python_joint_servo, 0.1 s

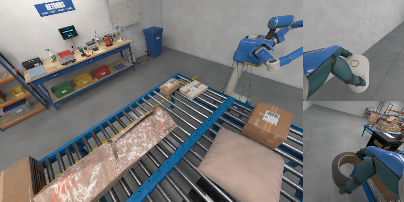R joints 61 74 -27 122 63 -99 102, 563 -244 1246, 28 31 -91, 74 -67 0, 96, tips 14 -14 121, 21 111 120, 4 107 125. L joints 41 105 -10 119 -108 88 -72, 523 418 1322, 51 -15 -85, -40 -91 -8, 88, tips 15 0 125, 21 -108 123, 4 -98 126. Torso joints 675. Base. Camera 368 -2103 2012, -58 42 -69, 66 74 -10
right.servo_j([1.061, 1.297, -0.480, 2.128, 1.103, -1.725, 1.775])
right.gripper.move(0.096)
right.move_thumb(0.014, -0.014, 0.121)
right.move_index(0.021, 0.111, 0.120)
right.move_middle(0.004, 0.107, 0.125)
left.servo_j([0.717, 1.832, -0.167, 2.073, -1.893, 1.544, -1.261])
left.gripper.move(0.088)
left.move_thumb(0.015, 0.000, 0.125)
left.move_index(0.021, -0.108, 0.123)
left.move_middle(0.004, -0.098, 0.126)
torso.move(0.675)
base.move(0.000, 0.000, 0.000)

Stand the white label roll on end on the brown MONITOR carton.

right.servo_j([1.060, 1.300, -0.476, 2.131, 1.106, -1.725, 1.776])
right.gripper.move(0.094)
right.move_thumb(0.013, 0.001, 0.124)
right.move_index(0.020, 0.097, 0.124)
right.move_middle(0.004, 0.095, 0.126)
left.servo_j([0.716, 1.837, -0.164, 2.075, -1.889, 1.544, -1.260])
left.gripper.move(0.073)
left.move_thumb(0.018, -0.039, 0.122)
left.move_index(0.021, -0.093, 0.127)
left.move_middle(0.005, -0.086, 0.125)
base.move(0.066, -0.002, -0.002)
